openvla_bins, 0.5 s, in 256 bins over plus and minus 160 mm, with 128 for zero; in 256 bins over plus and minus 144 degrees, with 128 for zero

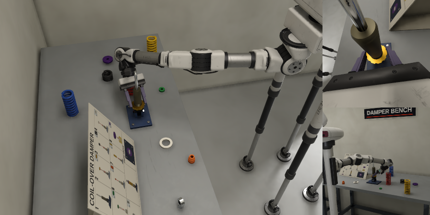R -104 -21 1481, 28 96 -2, -93 27 -25, 56. Base. Camera 1937, 0 -68 -73

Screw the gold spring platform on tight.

129 128 128 128 150 152 109 128 128 128
